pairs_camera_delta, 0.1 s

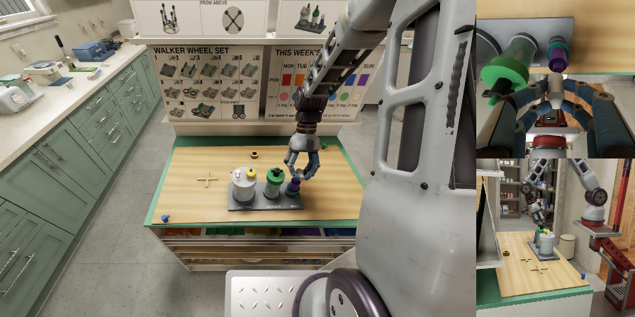R 217 55 612, 0 93 36, 100 -1 3, 18, tips 18 -16 146, 18 17 146, -18 15 145, -18 -14 145. Base. Head 0 47. Camera 657, 0 -68 -73

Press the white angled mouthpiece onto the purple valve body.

position x=+0 y=+0 z=+0 rotation rx=-0.1 ry=-0.1 rz=+0.1 grip=-15 thumb thumb_x=+0 thumb_y=+22 thumb_z=-10 index index_x=+0 index_y=-32 index_z=-16 middle middle_x=+0 middle_y=-28 middle_z=-16 ring ring_x=+0 ring_y=+26 ring_z=-14
